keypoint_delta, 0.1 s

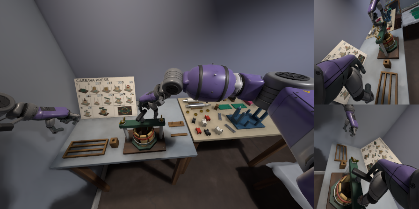R -43 366 363, 0 100 0, -85 0 53, 44, tips 15 7 124, 15 90 125, 6 43 74, -10 40 66. L -414 403 306, 0 100 0, -68 0 -73, 21, tips 17 -22 106, 17 -72 108, 6 -44 74, -10 -40 66. Base. Camera 606, 0 65 76, 100 0 0

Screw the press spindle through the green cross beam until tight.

R501500500496501503504501498t500500500i500497500m500500500r500500500 L500500500i500500500m500500500r500500499 B500500500
